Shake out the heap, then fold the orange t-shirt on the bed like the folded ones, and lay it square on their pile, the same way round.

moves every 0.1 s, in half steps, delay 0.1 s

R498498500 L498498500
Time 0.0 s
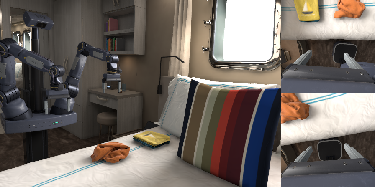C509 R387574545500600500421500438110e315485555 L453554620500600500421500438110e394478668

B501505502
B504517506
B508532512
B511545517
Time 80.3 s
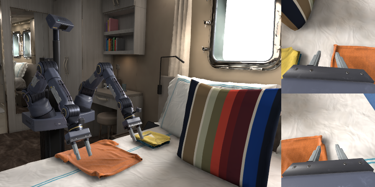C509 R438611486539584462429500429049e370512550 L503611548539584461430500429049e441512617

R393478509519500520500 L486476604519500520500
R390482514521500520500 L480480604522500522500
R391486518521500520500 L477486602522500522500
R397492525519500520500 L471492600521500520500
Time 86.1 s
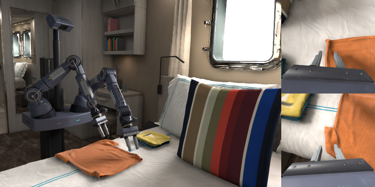C509 R448624591545587478456500410040e388505622 L497625540531584455418500442040e447523614

R500524500 L500522500
R500528500 L500524498
R498532500 L500526498
R500528500 L501524498
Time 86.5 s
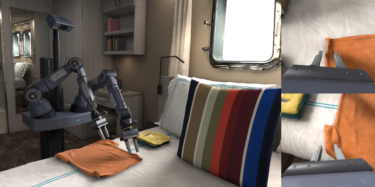C509 R449629591545587478456500410040e390509623 L497630539531584456418500442040e447526613

R500524500 L500522498
R498520500 L498518499
R498510500
L498502500
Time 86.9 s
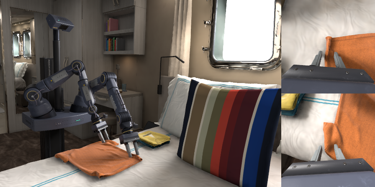C509 R449634591545587478456500410040e393513624 L497634539531584455418500442040e448529612

hold
hold
R494502491500500500460 L490502494500502500460
R489502482 L481502488
R486502477 L476502485
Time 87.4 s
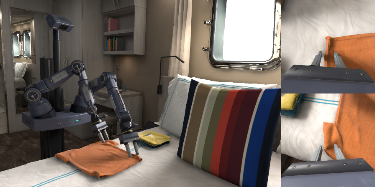C509 R449634591545586478456500410039e393513624 L497634539532584455418500443040e448530612

R487502479 L476502485
hold
L493502496
hold
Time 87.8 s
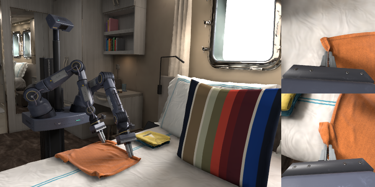C509 R447634587545586478456499410005e394513621 L493634536531584455418500443003e445529609

hold
hold
R496498501 L500498500
R496492499502502500500 L500494500500498500500
R495480497 L500486498
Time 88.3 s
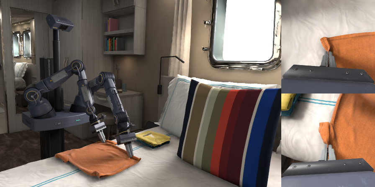C509 R447634587545586478456499410003e394513621 L493634536531584455418500443002e445529609

R493470496502504501500 L497478495500498498500
R490464492502506501500 L494472493499498496500
R485460489504506499500 L491470490501498496500
R482460484506506499500 L489470488503496495500
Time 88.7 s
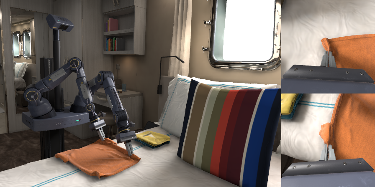C509 R446629586544587478454501411003e391508619 L493631535533583455419501442002e443527609

R478464478506508499500 L486472485502496493500
R475470475507508496500 L484478483504498491500
R473476472509506494500 L482482484506498490500
R468484469511506493500 L479488480507496488500
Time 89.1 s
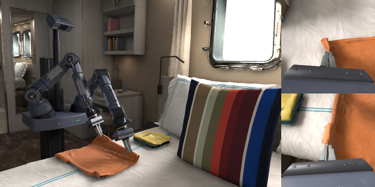C509 R442622582544587479449505414003e386500612 L491625532537583458420505440002e435525605

R467490467513508493500 L478492478509496487500
R467494467515508492500 L478496478511496487500
R470498468517506492500 L481496480511498485500
R470506468518506489500 L481502480511498485500
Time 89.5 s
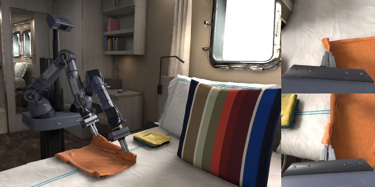C509 R435620575548587484446515417003e382496598 L487624528544582464422515439002e424527599

R470512470518506489500 L481506482512498483500
R473518474520506487500 L482512484514498482500
R476524479521506487500e484528401 L485514487516498480500
R481528482523506486500e484538401 L487518491518498479500
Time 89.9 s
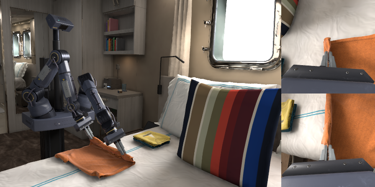C509 R430622569554584493444529422003e378497578 L483625524554579471425529440002e413534594

R487530489521506487500e481544404 L492518492516498480500
R490528492520504487500e479546413 L495518495514498482500
R493524496518504488500 L495516497512498483500
R496516499514502490500 L496510501509500487500
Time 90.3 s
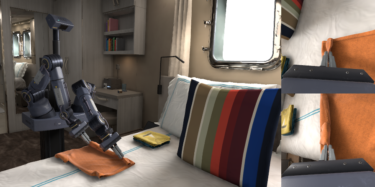C509 R427628566561579503445546430003e374505560 L481629522565574481431546443002e406546590

R498510500509502496500 L498506500506500492500
hold
hold
hold
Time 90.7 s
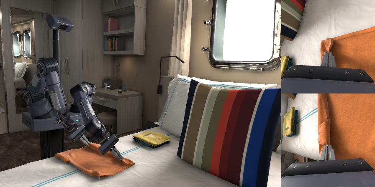C509 R426631566565576508446553435003e372510552 L481631522569570485435553445002e404551589

hold
hold
hold
L501498504
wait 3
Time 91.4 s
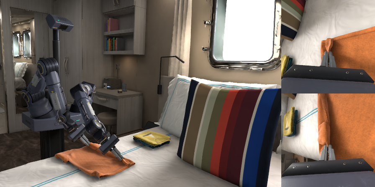C509 R426630566565576508446553435003e372510553 L481631522569570485435553445002e405551589

hold
R500498502500500498524 L500496502500500500525
R500496502 L500494502
R498494500 L498492500
R496492499 L496492499
R493492498 L495492497
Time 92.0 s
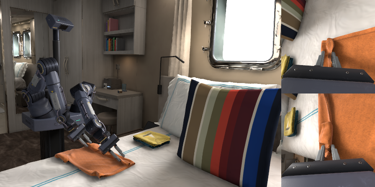C509 R426630565565576508446553435027e371510553 L481630522569570485435553446027e405550589

R493492496 L493492496
R489492488 L487492491
R481492482 L482490484
R476488477 L478486478
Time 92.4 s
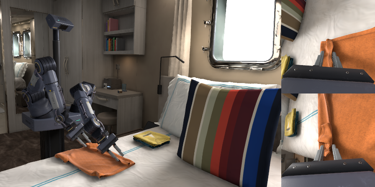C509 R424628563565575508446553435027e369508551 L479629520569570485435553446027e404550589

R475480475 L478480478
R476466477 L481466482
R481458480 L485458487
R487468489 L490466492
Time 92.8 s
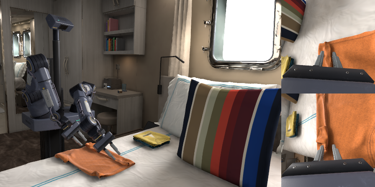C509 R420625559565575508446553435027e360505547 L475625516569570485435553446027e404551589

hold
hold
hold
R500498502
hold
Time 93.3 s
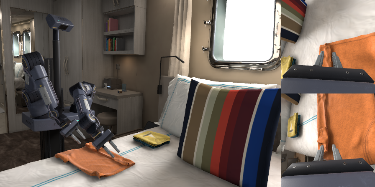C509 R418621557565575508446553435027e354503547 L474621515569570485435553446027e403549589

R496494499499500502513 L499494504498500500513
R488488493495500505500 L498490507497500505500
R476476479490500509500 L495480514494502510500
R461464464483500514500 L493470522491502514500
R451458452480500519500 L487460532488504519500
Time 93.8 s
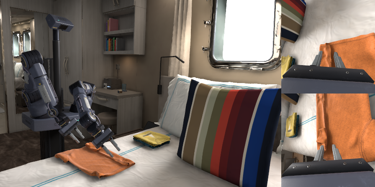C509 R416618555563578505444549433027e352499549 L474619516567572483433550445040e403544590

R448456445478500520500 L483458539487504524500
R450462438480500519500 L482462545487504524500
R455470433479498517500 L481464550489506521500
R464476426481498515500 L480468552491506521500
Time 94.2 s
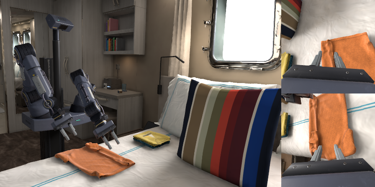C509 R405610544552585493439531427040e338491553 L471612523555580475425534443040e403525595

R471478423482496512500 L481472558491506521500
R479480413482496511500 L481474564490508519500
R488482406484496510500e461524468 L478474569490508519500
R497484402484494510500 L474476572492510518500
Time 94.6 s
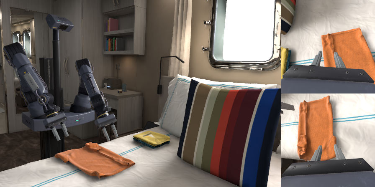C509 R399606527544588483439516422040e327492550 L467606534542584467419519445040e409507606

R503486394485492508500 L474478578492510516500
R510488397487492505500 L474482578493510514500
R514492398489492505500 L474484578493510514500
R517494416490492502500 L479490567495508512500
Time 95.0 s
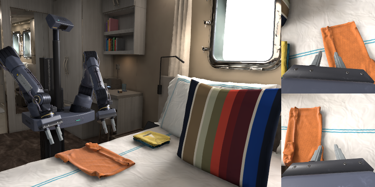C509 R399603506540589477442504418040e322499543 L461602549530586459413507450040e417494621

R513496443 L487494548498506507500
R507496469 L492496527499504504500
R503498489498500500500 L497498511
hold
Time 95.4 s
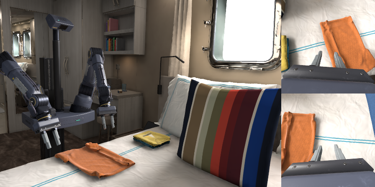C509 R402603493539588475445501416040e322505537 L458600559523586455411500455040e423489631

hold
hold
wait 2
R501498504
hold
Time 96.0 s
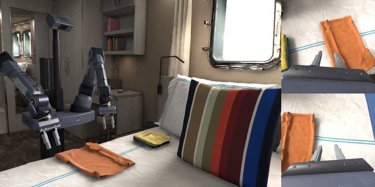C509 R402603492539588474445500416040e323505537 L458600560523587455411500455040e424489631

hold
R500496502
hold
R502498501 L499498502
R506500499 L490498502
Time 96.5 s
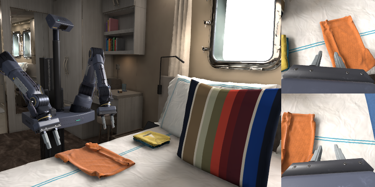C509 R402603492539588474445500416040e323505537 L458600560523587455411500455040e424489631

R514500497500498498500 L480500501
R525502492497498497500 L460502497
R536504487497498495500 L441504496
R548508484497498495500 L422508492
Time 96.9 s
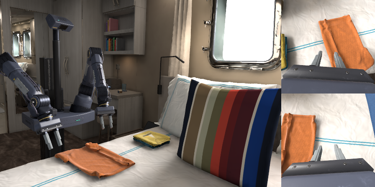C509 R404603492540588474446500416040e324506536 L455600560523587455411500455040e420488630

R553508483497498495500 L410510487
R556510484497500495500 L407512481
R555512489497500495500e537530485 L408514477
R552514494497500495500e536530487 L413516472
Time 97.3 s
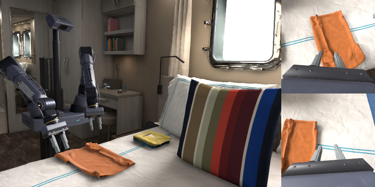C509 R415605487544586473447500415040e331512533 L437603556523587455411500455040e405488625

R551514498495500495500 L417516462
R552514502 L415516453500498500500
R551516506497500497500 L411518447500494500500
R549518507497500497500 L409522446500492500500
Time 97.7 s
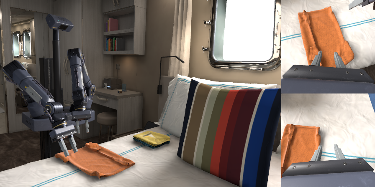C509 R426609486546584471447500415040e339517531 L419606549523587456411500454040e388493619

R547520509497500497500 L412524443500492500500
R544520512 L422526449500492500500
R540524513500500498500 L431528455498494500500
R534526512 L447532468498496500500
